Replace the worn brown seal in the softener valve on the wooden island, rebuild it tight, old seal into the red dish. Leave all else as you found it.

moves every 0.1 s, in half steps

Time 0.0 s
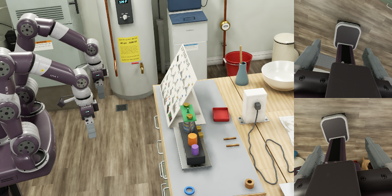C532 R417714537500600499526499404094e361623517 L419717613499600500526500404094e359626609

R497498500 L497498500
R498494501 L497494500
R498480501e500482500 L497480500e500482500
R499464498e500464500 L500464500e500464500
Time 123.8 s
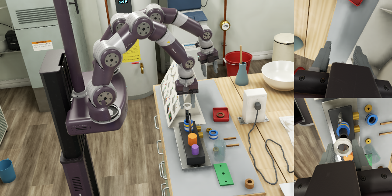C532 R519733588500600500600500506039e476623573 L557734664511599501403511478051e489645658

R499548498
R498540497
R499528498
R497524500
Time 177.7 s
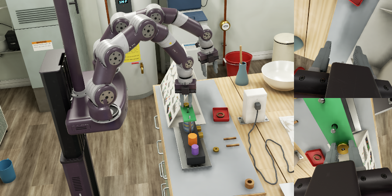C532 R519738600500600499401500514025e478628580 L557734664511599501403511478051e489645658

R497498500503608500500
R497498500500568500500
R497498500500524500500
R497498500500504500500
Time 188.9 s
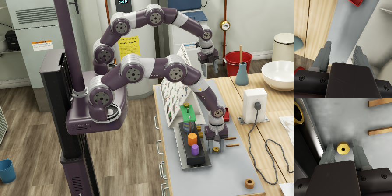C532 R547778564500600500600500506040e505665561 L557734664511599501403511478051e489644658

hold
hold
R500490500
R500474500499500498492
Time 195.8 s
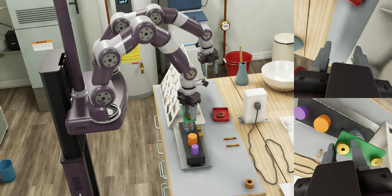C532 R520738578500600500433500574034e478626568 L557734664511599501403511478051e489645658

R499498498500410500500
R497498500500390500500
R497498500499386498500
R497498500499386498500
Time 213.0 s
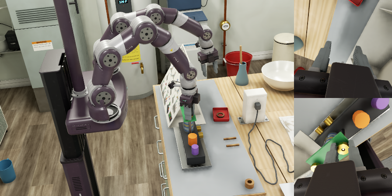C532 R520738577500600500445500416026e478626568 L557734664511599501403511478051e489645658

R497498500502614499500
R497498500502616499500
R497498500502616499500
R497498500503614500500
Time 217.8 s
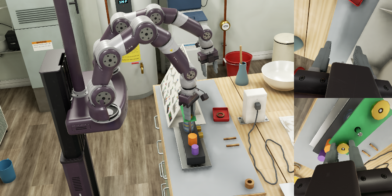C532 R520738577500600500561500580027e478626568 L557734664511599501403511478051e489645658

R497500500503608500500
R497500500500608500500
R497500500500606500500
R497500500501606502500
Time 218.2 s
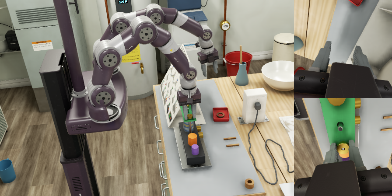C532 R520738577500600500600500504027e478626568 L557734664511599501403511478051e489645658

R497500500503606500500
R498500501501606502500
R498500501501606502500
R498500501500608500500
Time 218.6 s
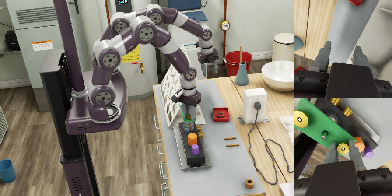C532 R520738577500600500574500433027e478626568 L557734664511599501403511478051e489645658

R498500501502608499500
R500500500503608500500
R500500500503606500500
R500500500501602502500
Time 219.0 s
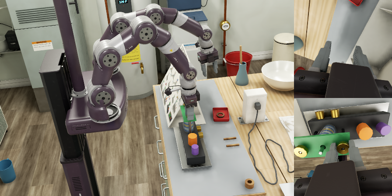C532 R520738577500600500514500401027e478626568 L557734664511599501403511478051e489645658

R499498498500578500500
R499498498502550499500
R499498498502536499500
R499498498502532499500
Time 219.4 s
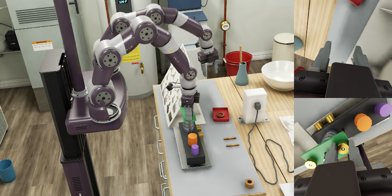C532 R520738577500600500468500405027e478626568 L557734664511599501403511478051e489645658

R499498498502532499500
R499498498502534499500
R499498498502534499500
R499498498502534499500
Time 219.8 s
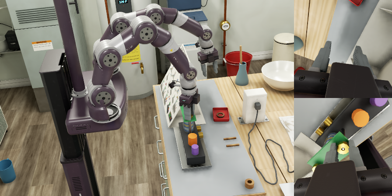C532 R520738578500600500446500416027e478626568 L557734664511599501403511478051e489645658

R499498498502534499500
R499498498502534499500
R499498498502534499500
R499498498502532499500
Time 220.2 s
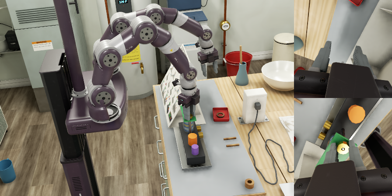C532 R520738578500600500428500430027e478626568 L557734664511599501403511478051e489645658

R499498498500526500500
R499500498500518500500
R499498498500514500500
R497498500500514500500
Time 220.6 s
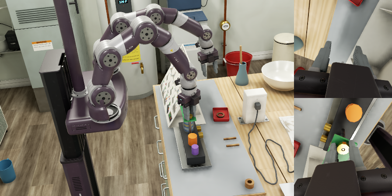C532 R520738577500600500421500438027e479626568 L557734664511599501403511478051e489645658

R497498500500514500500
R497498500500514500500
R497500500502514499500
R497500500502512499500
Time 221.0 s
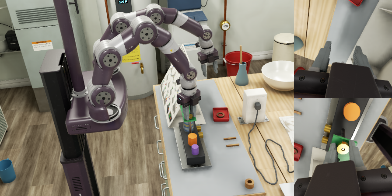C532 R520738578500600500416500446027e478626568 L557734664511599501403511478051e489645658

R499500498500512500500
R499498498500514500500
R499498498500514500500
R497498500500514500500
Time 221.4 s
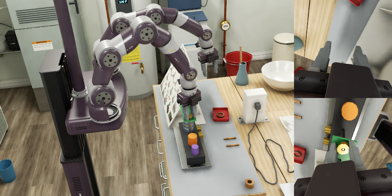C532 R520739577500600500412500453027e479626568 L557734664511599501403511478051e489645658

R497498500500520500500
R497498500500528500500
R499498498500534500500
R499498498500534500500
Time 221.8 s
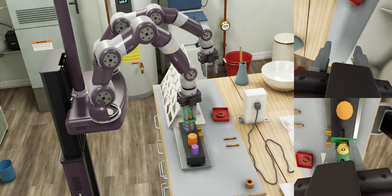C532 R520738577500600500404500473026e479626568 L557734664511599501403511478051e489645658

R497498500499532498500
R497500500499532498500
R497500500502534499490
R497498500502534499500
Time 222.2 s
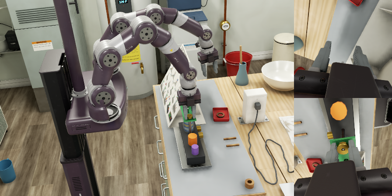C532 R520739577500600500400500495025e478626568 L557734664511599501403511478051e489645658

R497498500500498500500
hold
hold
hold
hold
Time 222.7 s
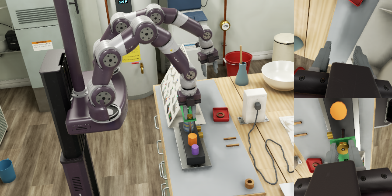C532 R520739577500600500400500493025e478626568 L557734664511599501403511478051e489645658

R499498498500498500515
hold
hold
hold
hold
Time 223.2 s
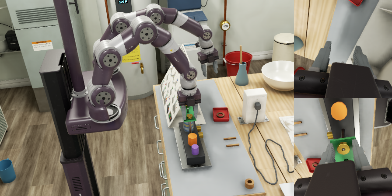C532 R520738577500600500400500492040e479626568 L557734664511599501403511478051e489645658

R497490500
R496478501500500500503
R490460500
R483442498500500500513
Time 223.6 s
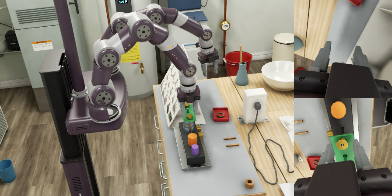C532 R519733577500600500400500492056e476623567 L557734664511599501403511478051e489645658

R465436497
R448440495500500500504
R448454495
R462470497
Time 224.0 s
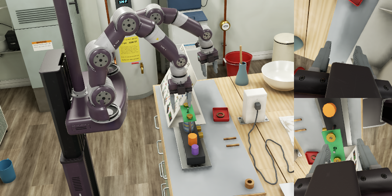C532 R510722577501600500400501492060e464615565 L557734664511599501403511478051e489645658

R480486498
hold
hold
R497498500
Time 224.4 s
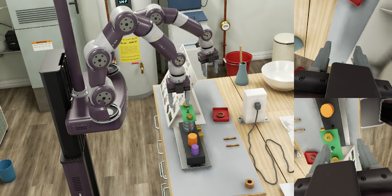C532 R509721577500600500400500492060e462614564 L557734664511599501403511478051e489645658

hold
hold
hold
R496498498
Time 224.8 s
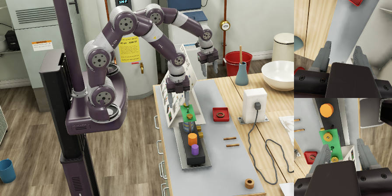C532 R509721577500600500400500492060e461614564 L557734664511599501403511478051e489645658

hold
hold
hold
hold
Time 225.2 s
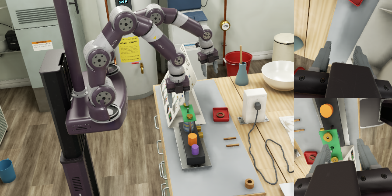C532 R509721577500600500400500492060e461613564 L557734664511599501403511478051e489645658

hold
hold
hold
hold
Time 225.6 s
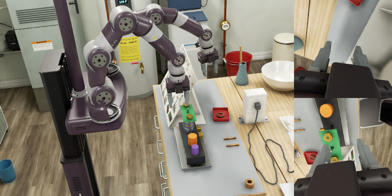C532 R509721577500600500400500492060e461613564 L557734664511599501403511478051e489645658

done
